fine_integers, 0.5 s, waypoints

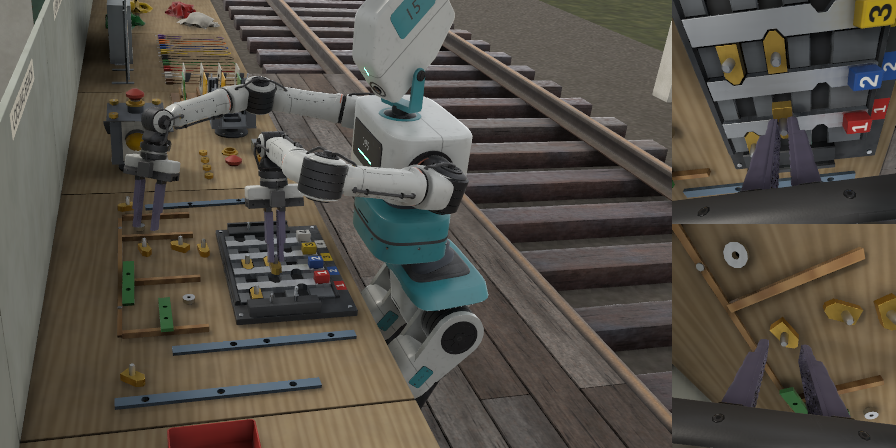R 660 -137 74, 16 25 -95, -84 54 0, 38. L 379 95 86, 0 30 -96, -100 0 0, 11. Base. Camera 729 1620 953, -27 -85 -44, -96 27 7
66023,-13694,7417,-13729,25213,2137,3796,37923,9518,8586,-20632,20547,3077,1095,0,0,0

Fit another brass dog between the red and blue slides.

66077,-13533,6684,-13730,25194,2075,3796,37844,9469,7732,-20657,20584,3174,0,-9,-5,2
